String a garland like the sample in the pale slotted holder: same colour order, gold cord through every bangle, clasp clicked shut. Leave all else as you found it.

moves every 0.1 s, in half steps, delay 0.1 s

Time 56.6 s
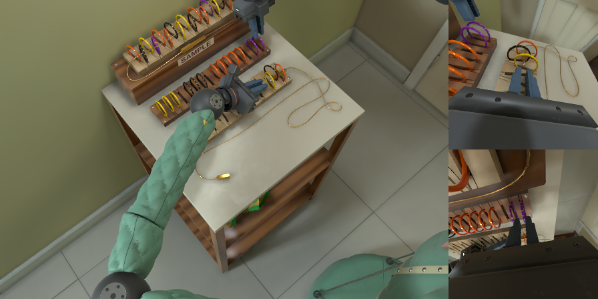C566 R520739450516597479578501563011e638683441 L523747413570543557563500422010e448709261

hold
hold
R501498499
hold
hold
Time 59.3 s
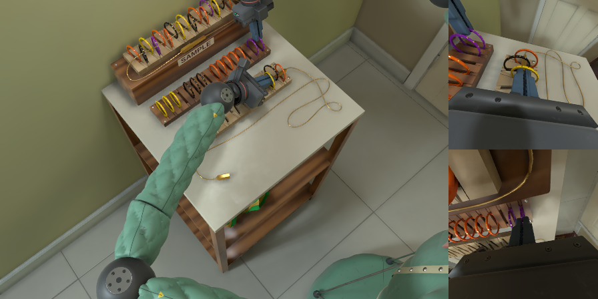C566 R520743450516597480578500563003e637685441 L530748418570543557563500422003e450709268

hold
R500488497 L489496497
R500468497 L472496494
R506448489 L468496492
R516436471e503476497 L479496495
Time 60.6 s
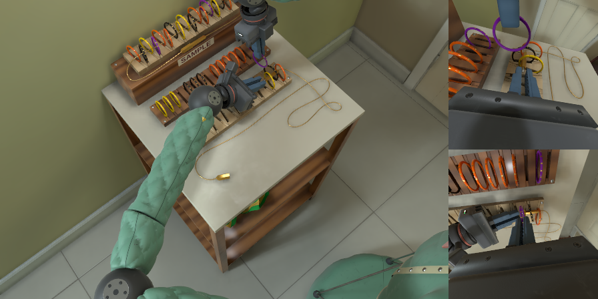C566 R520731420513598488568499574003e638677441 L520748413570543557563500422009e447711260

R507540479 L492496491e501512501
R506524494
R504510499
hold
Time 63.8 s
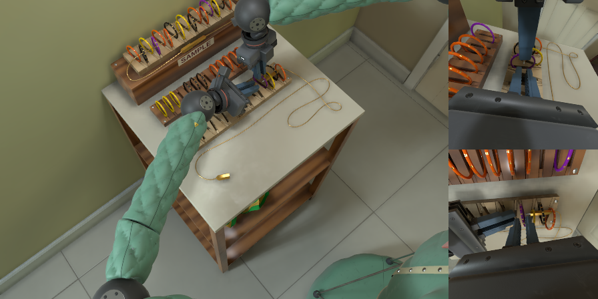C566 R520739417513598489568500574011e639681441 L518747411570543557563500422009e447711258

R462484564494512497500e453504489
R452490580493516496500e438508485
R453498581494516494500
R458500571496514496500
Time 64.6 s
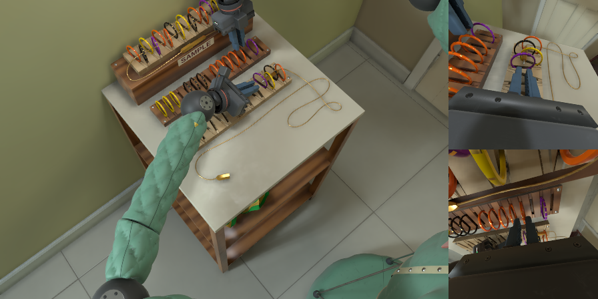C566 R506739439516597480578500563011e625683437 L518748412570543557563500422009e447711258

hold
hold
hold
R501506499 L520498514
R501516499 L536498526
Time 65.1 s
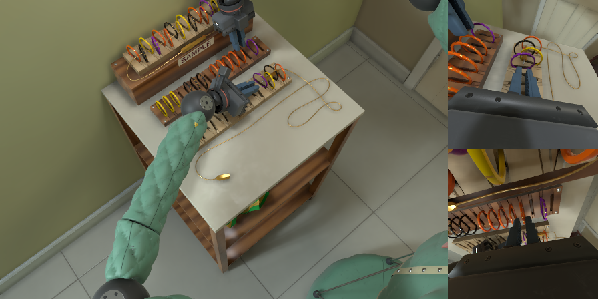C566 R506739439516597480578500563011e625683437 L518748412570543557563500422009e447711260

R503518500 L538498527
R503512500 L527498519
R501504499500500500500 L514498509
hold
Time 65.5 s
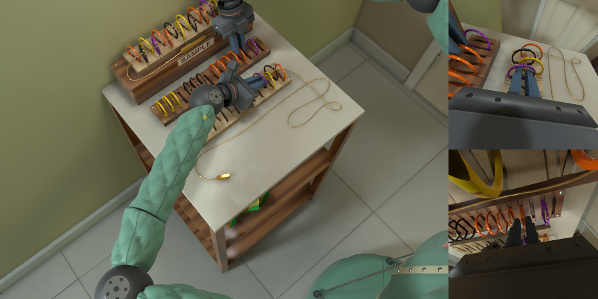C566 R506743439516597480578500563011e625685438 L524748417570543557563500422009e449710265

hold
hold
R501496499500500500489 L501496499500500500491
hold
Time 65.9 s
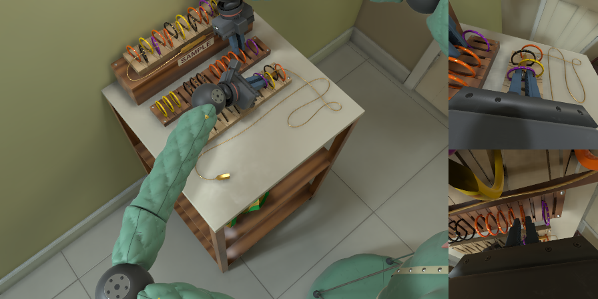C566 R506743439516597480578500563011e624685437 L524748417570543557563500422009e449710265

hold
hold
R504494499 L501498496
R504478499e486494494 L495498480
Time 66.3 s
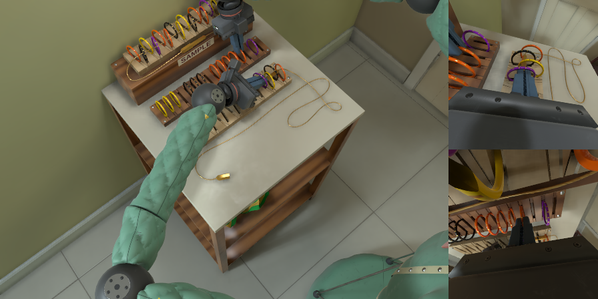C566 R506743439516597480578500563003e625685437 L524748417571542557563500422003e449711265

R504458496 L486496466
R513440479 L486496469
R525436462501500501500 L495498483500500500510
R529446452508504506500 L501498496500500500507
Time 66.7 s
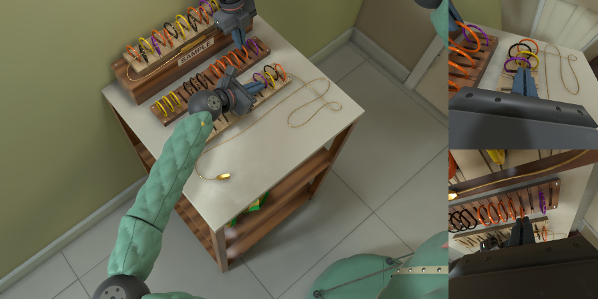C566 R508734436516597481578500563003e626681437 L522748412571542557563500422003e447711260

R528466448517508512500e535480508
R525484442524510516500e535480508
R521490441525512517500e534484506 L499498496
R519496437527512519500e525486503 L478498480
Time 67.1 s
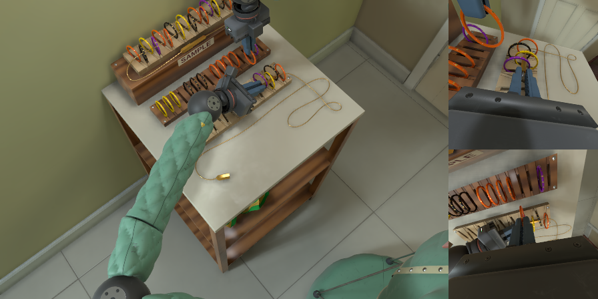C566 R514728423504600496582499557003e638674440 L522748411570542557563500422009e447711259

R521500441525512517500e521486502 L460496467
R521512444524510516500 L465494470
R521524449520508514500 L485494484
R519540462511504509500 L497498497
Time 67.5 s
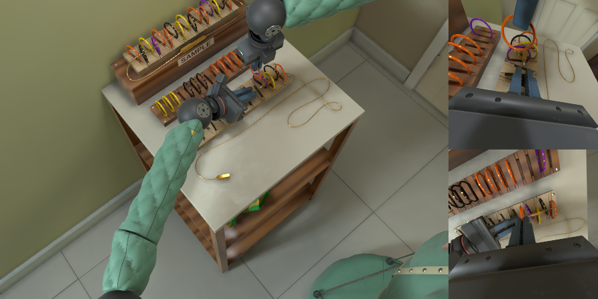C566 R518731412492599514586500551003e644671440 L515747406570542557563500422009e446712253

R517548475 L501498501
R510538487
R504516496500500500500
R503502497
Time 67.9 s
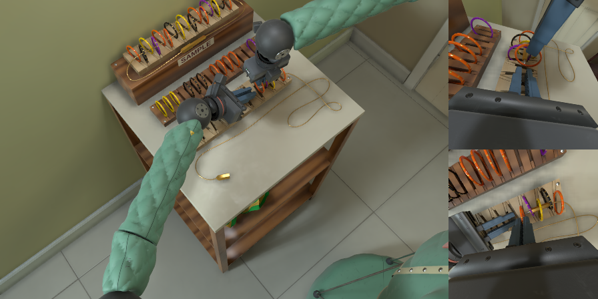C566 R520739409491598515586500550003e644674441 L515748406570542557563500422009e446712253

hold
hold
hold
R501506499
R500516497
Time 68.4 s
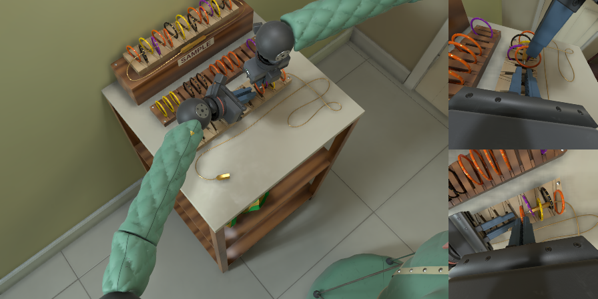C566 R520739408491598515586500550003e644675441 L515747406570542557563500422009e446712253

R501516499
R503512500
Re490504498
R501500499
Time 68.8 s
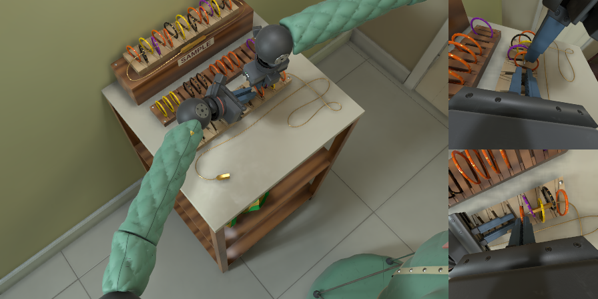C566 R520743408491598515586500550003e644676441 L515748406570542557563500422009e446712253

hold
hold
R503498500500502500510
R501498499500502500508
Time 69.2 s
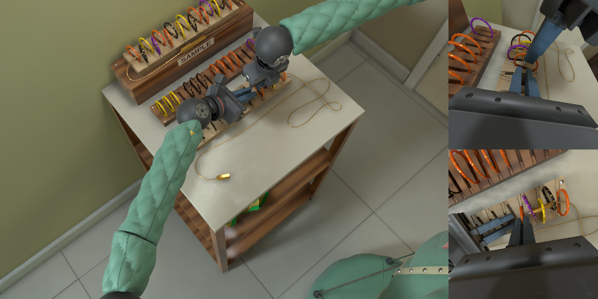C566 R520743408491598515587500550003e644675441 L515747406570542557563500422009e446712253

hold
hold
hold
hold
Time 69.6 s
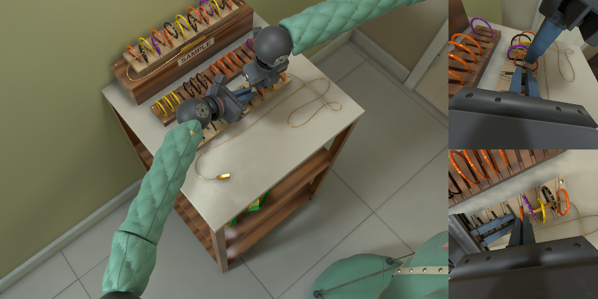C566 R520743408492598515587500549008e643675441 L515747406570542557563500422009e446712253

R503494500
R503480500
R500468503500498500500
R487472521492496494500
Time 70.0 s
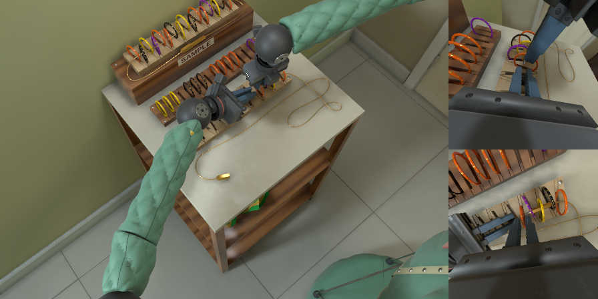C566 R520740409492598515587500550011e644674441 L515747406570542557563500422009e446712253

R472482543482492490500
R461492560476490484500
R454494570473488481500e437524489
R451496573472488483500e424526485
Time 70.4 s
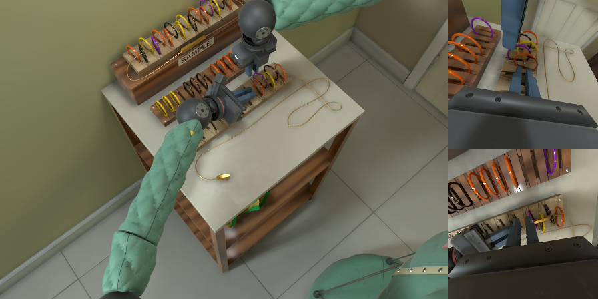C566 R512738420502600499583499556011e636677440 L515748406570542557563500422009e446712253

R454496573472488483500e417530480
R462500562476490484500
R470502549482492487500
R481502529490496493500
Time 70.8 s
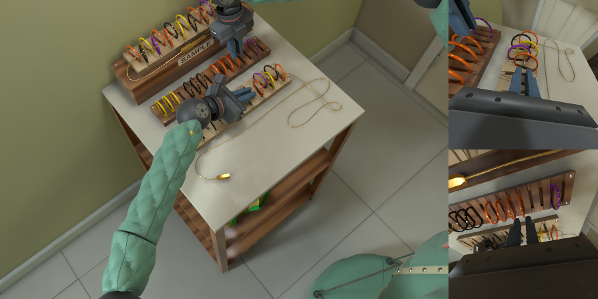C566 R503738434515597481578500562011e622682436 L515748406570542557563500422009e446712252

R496504510
hold
hold
hold
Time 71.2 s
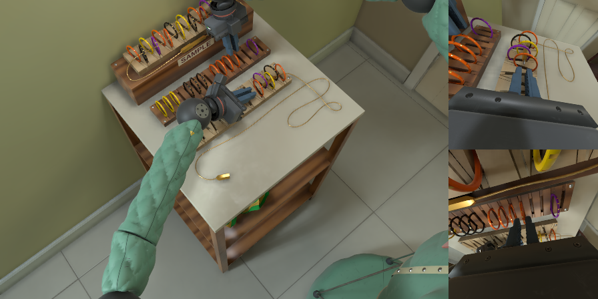C566 R502739435516597480578500563011e620682436 L515747406570542557563500422009e446711252

hold
R501508501 L521498513
R503516500 L539498526
R503518500 L541500528e511502548
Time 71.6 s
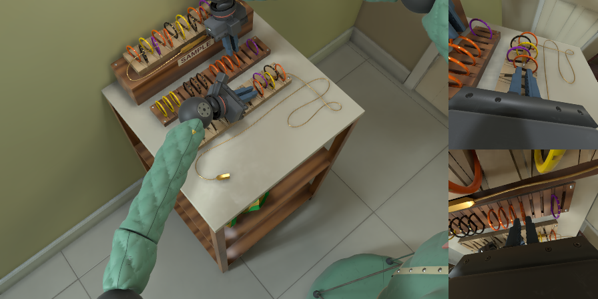C566 R502741435516597480578500562011e620684436 L519748409571542557563500422009e447711256

R503512500 L527500519
R501504499500498500500 L514496509
hold
hold
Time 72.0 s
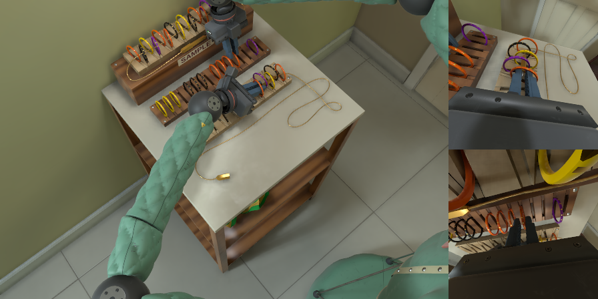C566 R502743435516597480577500563011e620685436 L522748412570542557563500422009e447710260

hold
R503498500500500500489 L501498499500500500491
hold
hold
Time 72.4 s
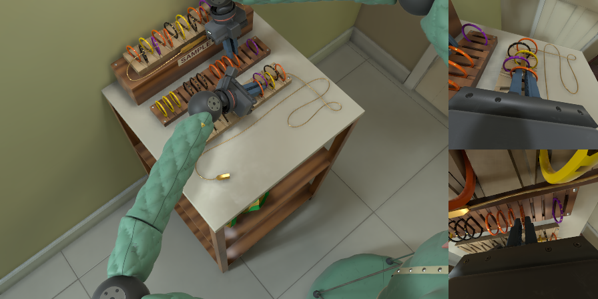C566 R502743435516597480577500563003e620685436 L522748411571542557563500422003e447710260

hold
R501494499 L499498499
R501478499e485496493 L482498495
R504458496e487484493 L465496492
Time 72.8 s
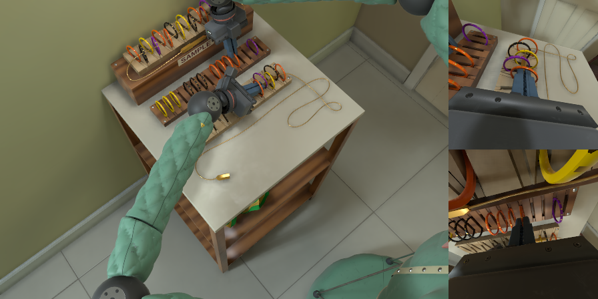C566 R502742435516597480577500563003e620684436 L521748411571542557563500422003e447711259

R512438486 L469498494
R520432475 L487498496501500501510
R528436457501496501500 L500498500500500503507
R528448440504490504500
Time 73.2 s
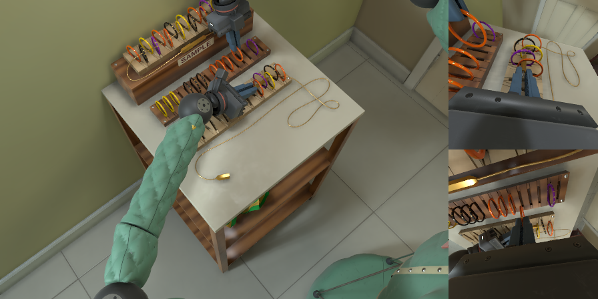C566 R505729430516597481577500564003e624678436 L516748410570542557563500422010e447711257

R527470424506484506500e514488503 L503496500500500500500
R525492420506482506500e511496503 L499496496
R522522428506484506500e507512504 L479496481
R522546442504488504500e506526506 L461496468
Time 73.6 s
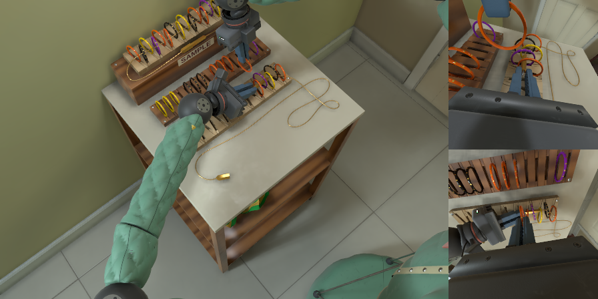C566 R510727414513598488569500573003e629675438 L514748409570542557563500422009e447711255

R518554464e503534506 L467496471
R512548480e494532503 L486496486
R507534493
R504516499
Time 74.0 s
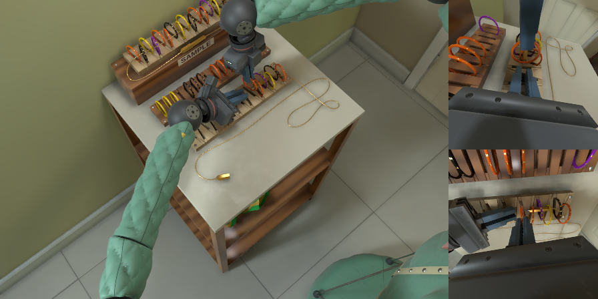C566 R513738409513599489567500574003e630679439 L509748405570542557563500422009e446712250

R503504500
hold
hold
hold
R503506500
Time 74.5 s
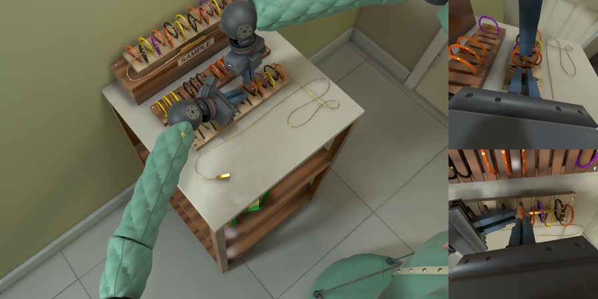C566 R513739409513599489567500574003e630680439 L509747405570542557563500422009e446712250

R503514500
R503516500
R501512499
R501506499
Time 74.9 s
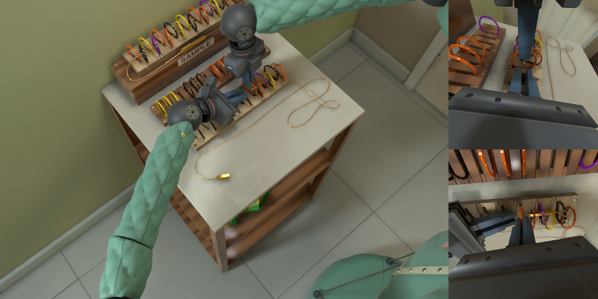C566 R513742409513599489567500574003e630682439 L509748405570542557563500422009e446712250

hold
hold
R504498499499500501510
R504498499500500500508
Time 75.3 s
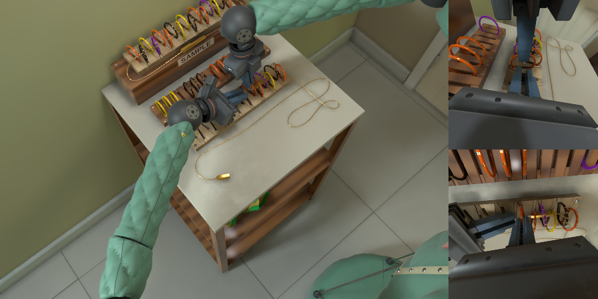C566 R513743409513599488567500574003e630682439 L509747405570542557563500422009e446712250

R503498500500500500500
hold
R503494500
R503480500
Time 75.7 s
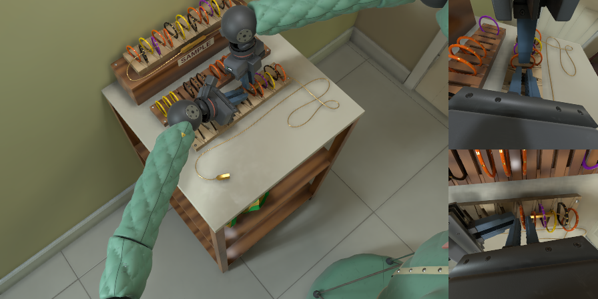C566 R513743409513598488567500574011e630682439 L509748405570542557563500422009e446712250

R499468501
R477470517499506499500
R451482533496512496500e439500481
R430488543494516494500
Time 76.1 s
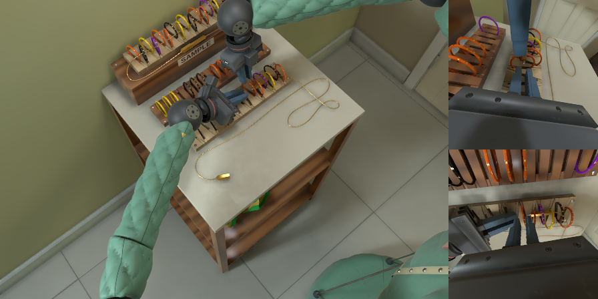C566 R507738413514598486570500571011e625680437 L510747405570542557563500422009e446712250

R417488544494516494500
R409492530493514496500 L501496499
R406498510494512497500
R414502492e396514447
